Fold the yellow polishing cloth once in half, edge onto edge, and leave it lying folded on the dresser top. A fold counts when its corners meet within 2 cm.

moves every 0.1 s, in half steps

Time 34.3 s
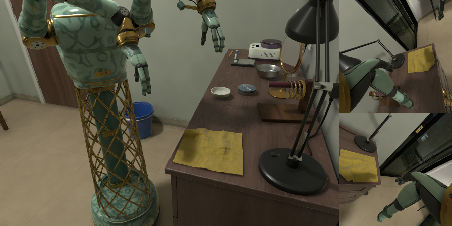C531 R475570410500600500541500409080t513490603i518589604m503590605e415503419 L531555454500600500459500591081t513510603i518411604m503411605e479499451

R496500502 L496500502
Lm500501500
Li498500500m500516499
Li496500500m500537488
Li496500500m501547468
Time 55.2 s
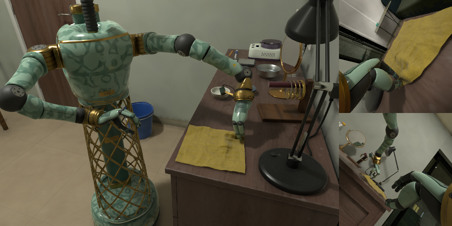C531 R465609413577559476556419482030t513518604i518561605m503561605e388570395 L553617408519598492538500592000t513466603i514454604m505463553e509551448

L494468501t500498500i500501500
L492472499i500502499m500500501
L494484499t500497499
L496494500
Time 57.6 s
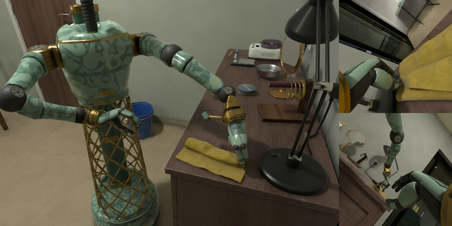C531 R465609413577559476556419482030t513518604i518561605m503561605e388570396 L545617377527595483503517598000t513466604i514453605m506463553e498558440

hold
hold
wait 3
L497498508
hold
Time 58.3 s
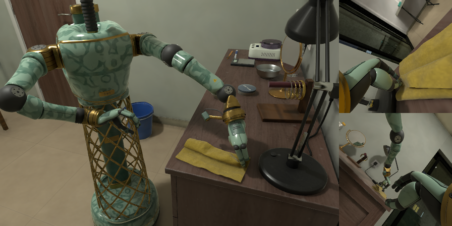C531 R465609413577559476556419482030t513518604i518561605m503561605e388570396 L545617377527595483503517598000t513466604i514453605m506463554e498557440

hold
hold
R512500499500502500500
R530502497500504498500
R551506493500506498500
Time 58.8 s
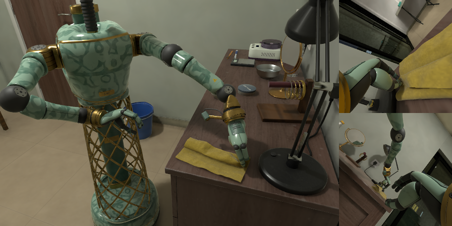C531 R468610412577559475556419481030t513518604i518561605m503561605e391571396 L545617377527595483503517598000t513466604i514453605m506463554e498557440

R569506490498508498500
R579506489498510498500
R579506487498510498500
R580506485498510498500
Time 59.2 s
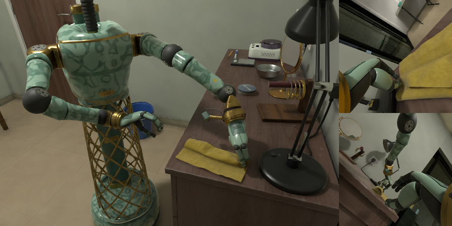C531 R485611409576557469553418478030t513518604i518561605m503561605e404574400 L546617377527595483503517598000t513466604i514453605m506463554e498557440

R578506483500512498500
R574506481500510498500
R566506480500508498500
R548504482498506500500
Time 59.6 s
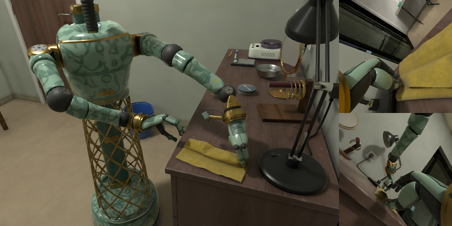C531 R502613405574556463550417474030t513518604i518561605m503561605e416577407 L546617377527595483503517598000t513466604i514453605m506463554e498557440

R529502489498504500500
R512500495
R500498498500502500500
hold
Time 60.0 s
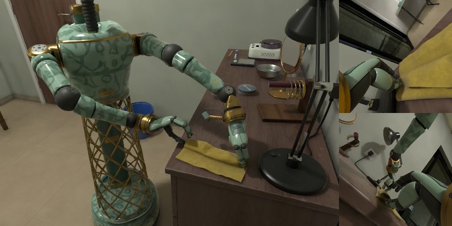C531 R507613403573556461550417474030t513518604i518561605m503561605e419578409 L546617377527595483503517598000t513466604i514453605m506463554e498557440

hold
R504498496
R511496491
R515496491
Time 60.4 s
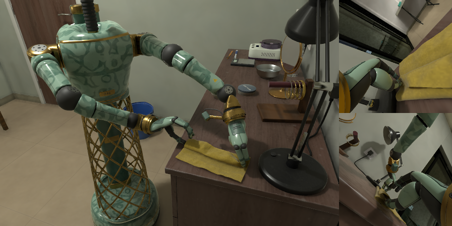C531 R508613402573556461550417474030t513518604i518561605m503561605e420578410 L545617377527595483503517598000t513466604i514453605m506463554e498557440

R517494491
R517494493 L493498505
R512494497i500499500
R504498500t500505499i500496499m500499499
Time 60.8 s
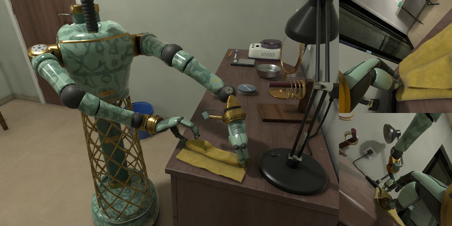C531 R512612400573556461550417474030t513518604i518560605m503561605e422578412 L545617377527595483503517598000t513466604i514453605m506463554e498557440

Rt500503500i500496500m500497500
R494502503i500498500m500499500
R494504503t500505499i500497499m500498500
R494504503t500503500i500496500m500496500
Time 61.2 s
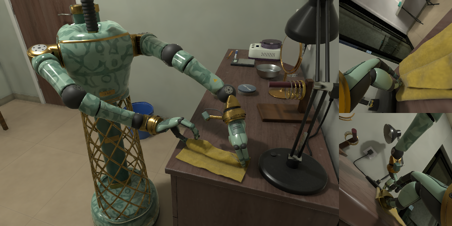C531 R512613400573556461550417474023t513522604i518556605m504559605e422579413 L545617377527595483503517598000t513466604i514453605m506463554e498557440

R494502503t500503500i500496500
R494502503t500502501m500496501
R494504503t500502500i500496500m500496500
R494504503t500503500i500496500m500495500
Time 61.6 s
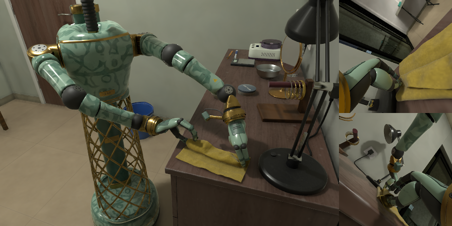C531 R512614401573556461550417474015t513525604i518552605m504554606e422579413 L545617377527595483503517598000t513466604i514453605m506463554e498557440

R494502501t500504500i500496500m500495500
R494500501m500496500
Ri500500501m500499500
Rt500503499i500497499m500498499
Rt500502500i500497500m500496500
